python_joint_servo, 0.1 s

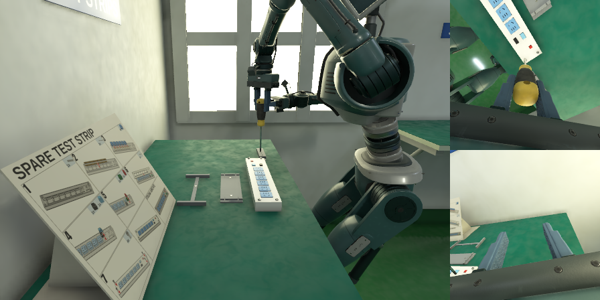R joints -51 55 29 136 -47 3 -77, 397 -296 204, 90 44 -6, 44 -90 -2, 58. L joints 142 0 -128 106 -36 55 125, 354 -20 232, 0 -1 -100, 84 -54 0, 32. Torso joints 386. Base. Camera 235 1048 402, 22 -93 -30, -97 -23 0
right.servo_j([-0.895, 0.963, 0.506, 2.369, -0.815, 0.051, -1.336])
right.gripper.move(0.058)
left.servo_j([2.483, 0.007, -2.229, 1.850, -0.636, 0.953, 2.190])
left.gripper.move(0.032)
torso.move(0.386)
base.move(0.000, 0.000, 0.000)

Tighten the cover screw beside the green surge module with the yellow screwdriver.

right.servo_j([-0.897, 0.973, 0.503, 2.374, -0.815, 0.037, -1.335])
left.servo_j([2.485, 0.015, -2.232, 1.856, -0.638, 0.949, 2.188])
left.gripper.move(0.000)
base.move(-0.001, -0.009, -0.028)
